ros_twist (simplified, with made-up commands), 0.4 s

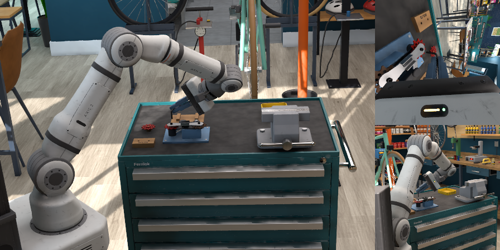R 532 11 105, -41 75 -51, -27 44 86, 3. Base. Camera -640 -1465 856, 58 71 -40, 75 -66 -6

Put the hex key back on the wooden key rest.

twist: {linear: {x: 0.049, y: 0.022, z: 0.002}, angular: {x: -0.05, y: -0.97, z: 0.33}}
gripper: {position: 0.000}
cmd_vel: {linear: {x: 0.000, y: 0.000}, angular: {z: 0.000}}
